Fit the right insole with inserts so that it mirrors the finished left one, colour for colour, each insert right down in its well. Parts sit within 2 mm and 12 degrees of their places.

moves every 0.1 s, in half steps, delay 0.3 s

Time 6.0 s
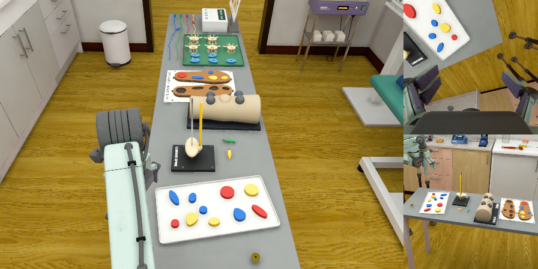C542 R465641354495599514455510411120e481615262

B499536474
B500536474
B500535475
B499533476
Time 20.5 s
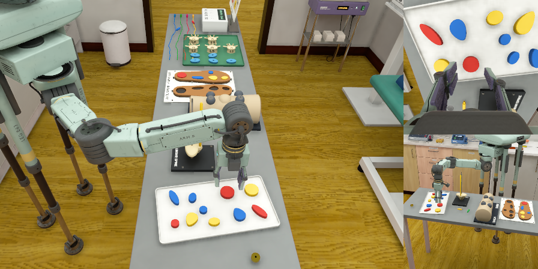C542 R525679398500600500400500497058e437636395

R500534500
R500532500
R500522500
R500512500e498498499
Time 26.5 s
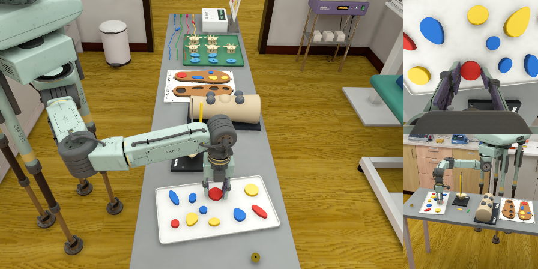C542 R516689397500600500400500497043e427641388

hold
R499492497498500496500
R497480493495500492500
R490466486492498486500e465480485
R481456477489498479500e441474478
R467446470484498473500
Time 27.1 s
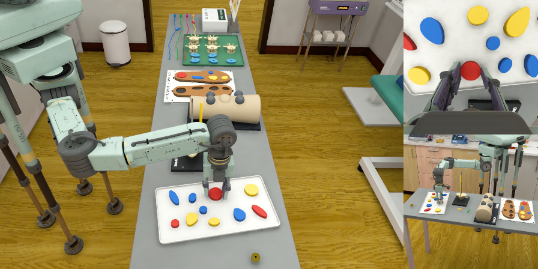C542 R516688396501600499400501497043e426641388

R456440468480496471500
R446432476477494472500
R437430487476494474500
R431428505477492476500e397470492
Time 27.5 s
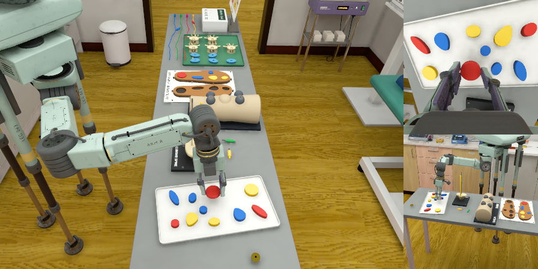C542 R512679392516598491401515495043e414636383

R430428522479492477500
R431430542479492480500
R436438557482490484500
R441442572485488486500e447478510
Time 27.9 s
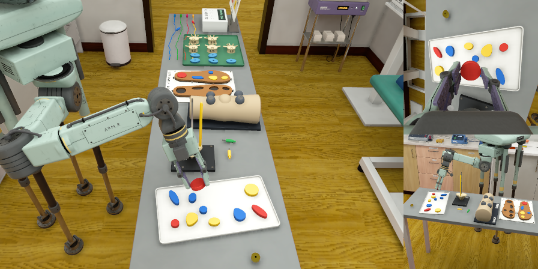C542 R498664389537590475407534485043e392631379

R449448579490486489500e463478510
R454456586494486494500e480478509
R460462591499486497500e495478509
R465466598503484499500e509476508
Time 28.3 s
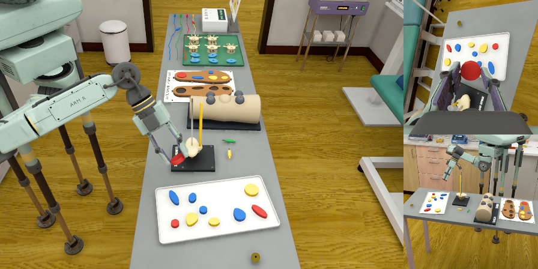C542 R484649401552579466415544472043e376626381

R470470606506480501500e522476506
R474476606508480503500
R479480607511480502500
R483486612512480503500
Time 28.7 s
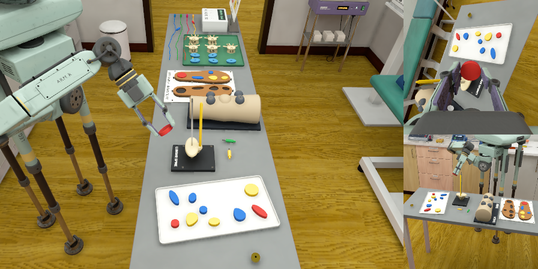C542 R474641421558575470420547462043e373621383

R488488615515478502500
R493494613515478502500
R495498615515478502500e588492510
R499502615516478505500e617508512
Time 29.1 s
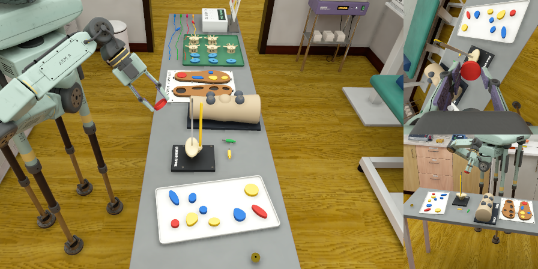C542 R469636445561577483426549453043e381615385

R504506615515478507500e630510522
R506512612513480510500e632508534
R509518611510480514500e621500547
R514526610508482517500e625506561
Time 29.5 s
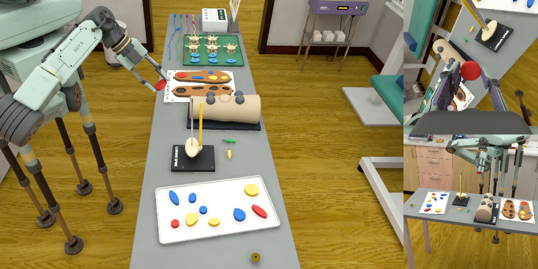C542 R468636469561579501433552447043e400613387

R517530605506484520500e627520572
R520536604501484524500e622520585
R522540598496486526500e595502589
R526548594492490528500e592510599
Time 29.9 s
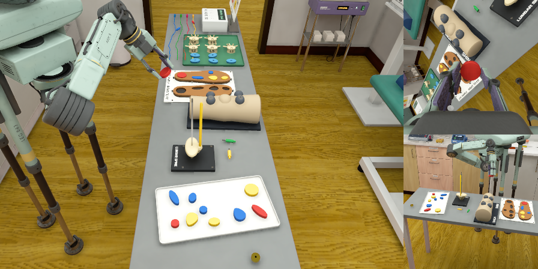C542 R470640493552584515436550442043e427613398

R530556589488490530500e590528605
R531564578486492531500e575530603
R532566567484494530500
R527560547484496526500
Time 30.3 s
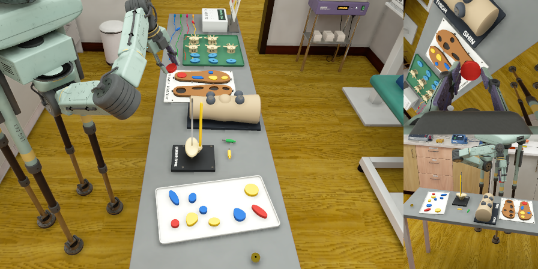C542 R474649515532593517433535434043e451616418

R519552530487496520500
R512540515492498514500e513508532
R506528506494500510500e504496517
R502514501497500505500e500496507
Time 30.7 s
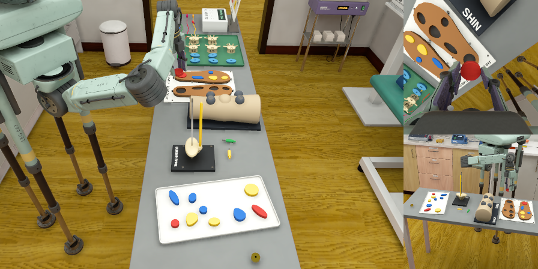C542 R481663530509599506431510428043e465622439

R503508499
hold
hold
R500500500
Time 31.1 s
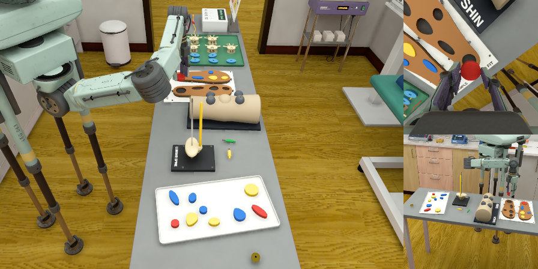C542 R482669533500600500432501427043e467623444

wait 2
R500510500
R501522503
R502538504499500502500
R502548504
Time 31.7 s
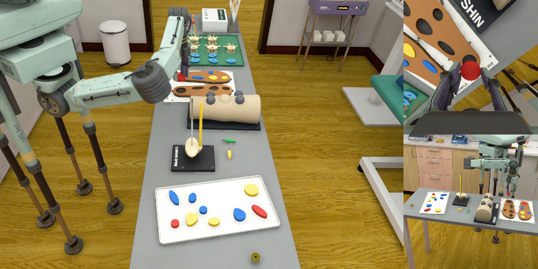C542 R482670532501600501432501427043e467623444

R502542504
R501526503
R502514501
R502508501
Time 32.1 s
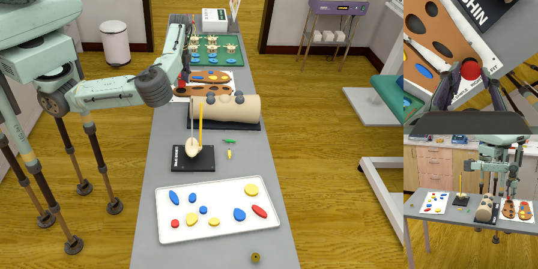C542 R483679533500600500432500427043e468627445

R500504500
hold
hold
hold
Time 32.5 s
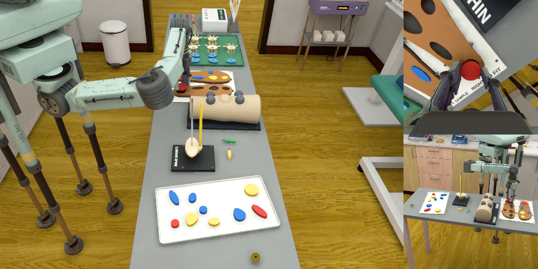C542 R483682534500600500432500427043e469629445

hold
R500502500
R500506500
R499508502
R499508502
R500508500e498496499
R500510500
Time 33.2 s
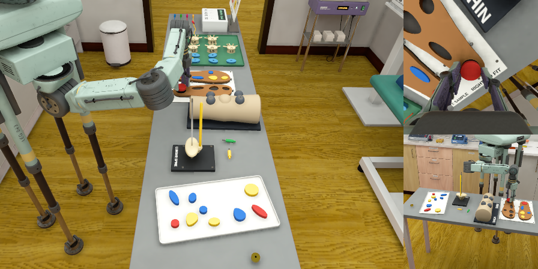C542 R483682533500600500432500427043e469630445

R498508499
R500508500
R500510500
R500510500
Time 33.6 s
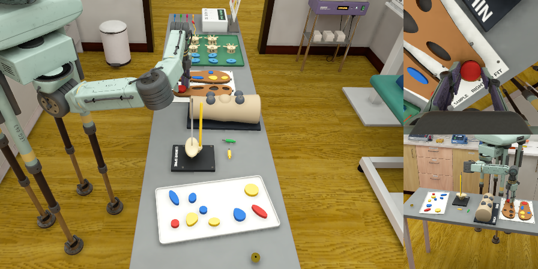C542 R483684534500600500432500427043e469630445

R500512500
R500516500
R500518500
R500500500
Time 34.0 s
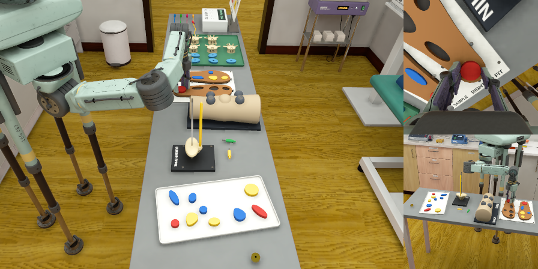C542 R483685534500600500432500427043e469630444

hold
hold
hold
hold
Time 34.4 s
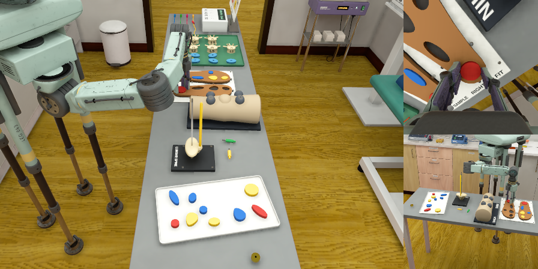C542 R483686534500600500432500427043e469631444

hold
R500498500500500500510
R500498500500500500505
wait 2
R500498500
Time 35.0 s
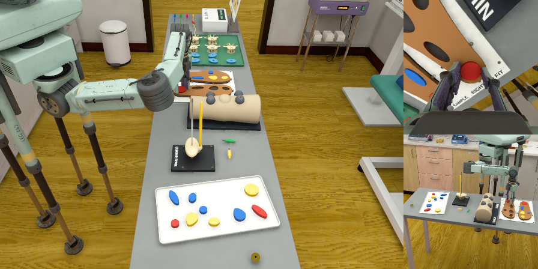C542 R483686534499600500432500427044e469631445

R500488500
R500480500500500500481
R500486500
hold
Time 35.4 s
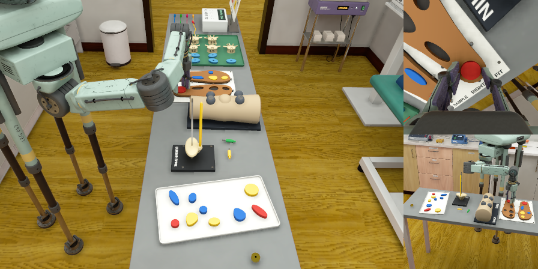C542 R483685534500600500432500427048e469631445

R500500500
hold
hold
hold
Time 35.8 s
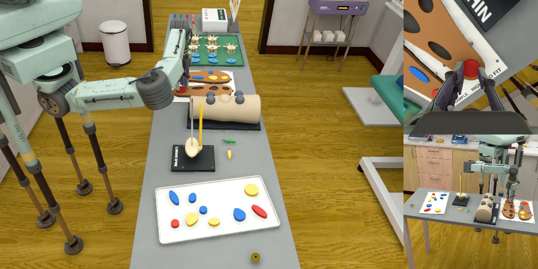C542 R483683534500600500432500427029e469630445

R500506500
R500512500
R500516500
R500514500
R500516500
R500520500
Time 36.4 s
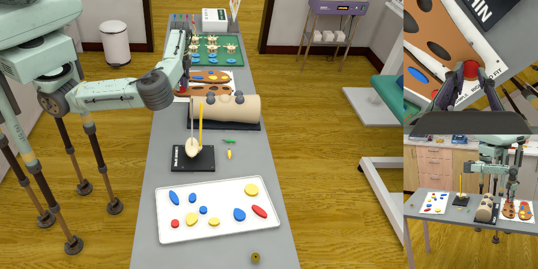C542 R483684534499600500432500427029e469630445

R500520500
hold
hold
R501506498502500497500
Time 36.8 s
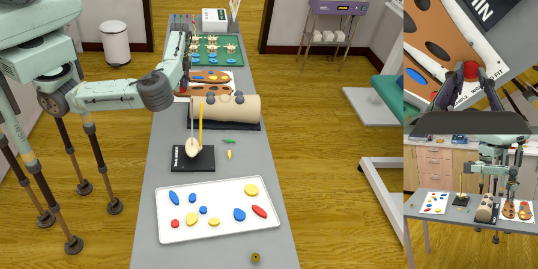C542 R483685534500600500432500427029e469631445

R500494496505500491500
R502472489508502486500e486480470
R502450482512502481500e477468457
R500432469515504476500e467464440
R497422458518504471500
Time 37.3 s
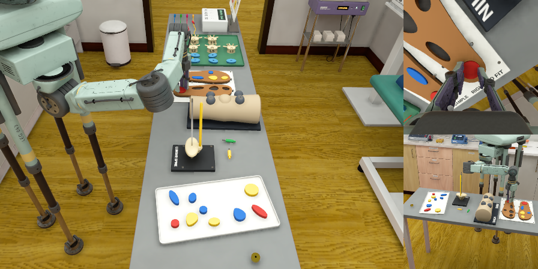C542 R483685533503600502432503427029e469631443

R493418446517506468500
R490420437516508467500
R488428429513510471500
R485432422511512474500
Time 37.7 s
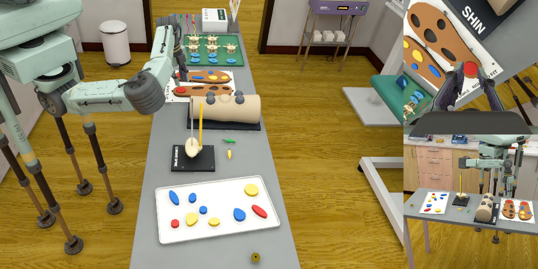C542 R483671527520597512432523430029e462624430

R483436417508514476500
R481444413504514479500e426496430
R480450410500514481500
R481456406498516485500
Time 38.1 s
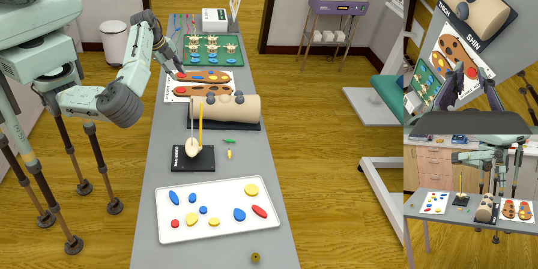C542 R480654512543588520436546439029e448621411

R480464399495518490500
R482472397493520493500
R483480398489520495500
R487484396487520499500e423508464
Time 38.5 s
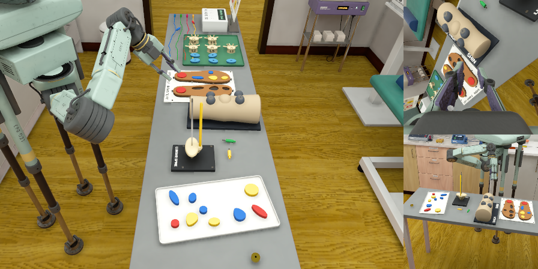C542 R476643492558579516437557447029e431622396

R490490390487522502500e399494466
R492498391489522503500e397496472
R496504392487522502500e395492480
R504510392487520502500e407500487
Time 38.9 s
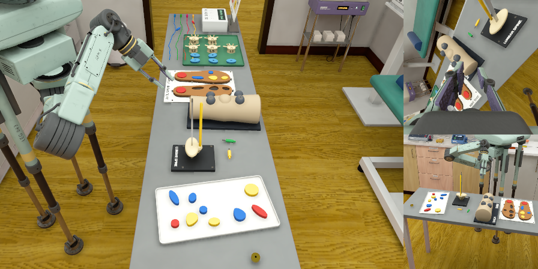C542 R472638469564577502433557452029e415625386

R509514395489520503500
R513520395492520502500
R522526396493520503500
R526530401496518507500
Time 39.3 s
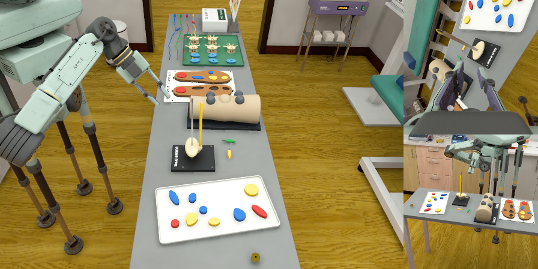C542 R471638445562577485425552459029e392625381

R533536405501516510500e484522495
R538538408504516512500
R544542414507514516500
R549546420510512518500
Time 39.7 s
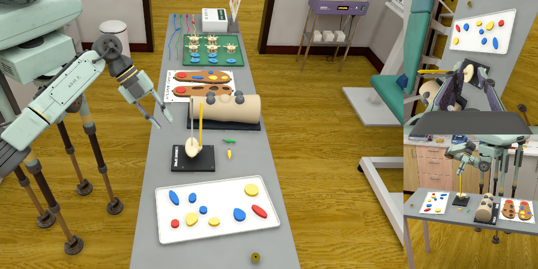C542 R475643423556578473418548468029e384632379

R556550424513512520500e540510499
R559552428517512522500
R560554438519510526500
R560558445521508527500
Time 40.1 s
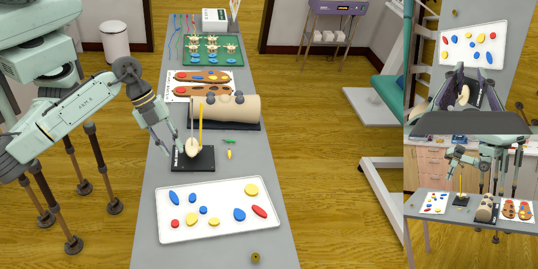C542 R485652403544586473410539479029e386636378

R556560455520506529500
R551560463520504529500e583508518
R541558476517504525500e567492520
R530550486513502520500e549490519
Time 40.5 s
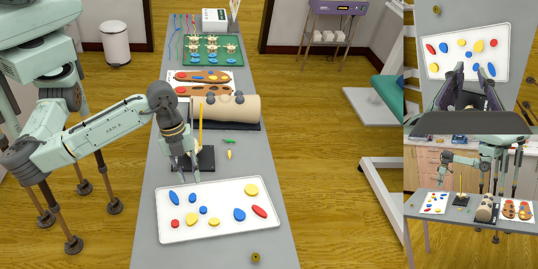C542 R497664389524596483403523491029e400638379

R518536494509502512500e537496513
R509524501506500509500
R504514500504500505500
R502508501
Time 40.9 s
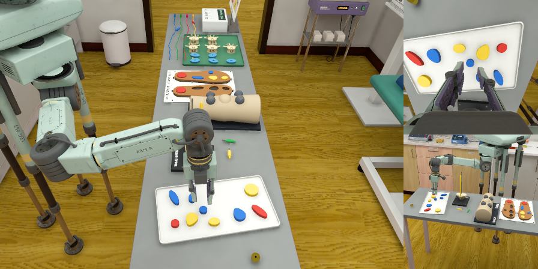C542 R505676382505600496400505496029e415638383

hold
R500500500
hold
hold
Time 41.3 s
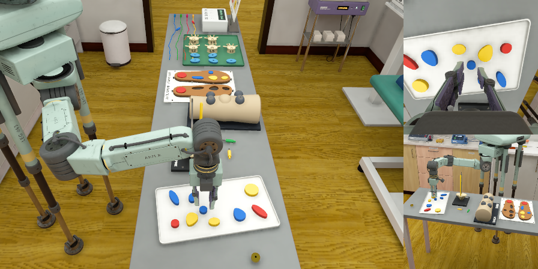C542 R507680382500600500400500497029e418639384

hold
R500510500
R500520500
R501530498
R501532498
R500528500
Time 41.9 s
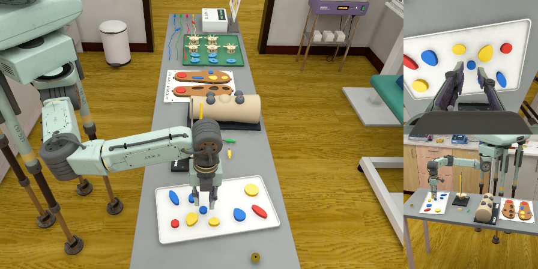C542 R507681382501600500400501496029e418640384

R500518500
R500510500
hold
R500502500
